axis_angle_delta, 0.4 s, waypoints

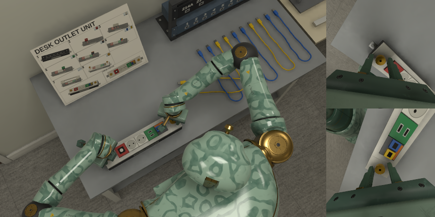R 393 -79 64, 0 1 -100, 74 67 1, 39. L 391 219 65, 1 -1 -100, 52 -86 1, 39. Base. Camera 34 164 1430, 29 -16 -94, -50 -86 -1

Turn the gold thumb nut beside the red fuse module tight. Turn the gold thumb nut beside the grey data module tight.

right position: 0.0 0.0 0.1; rotation: 0.00 -0.01 1.00 51.6
left position: 0.0 0.0 -0.1; rotation: -0.01 0.00 1.00 51.1
base: 0.0 0.0 0.0
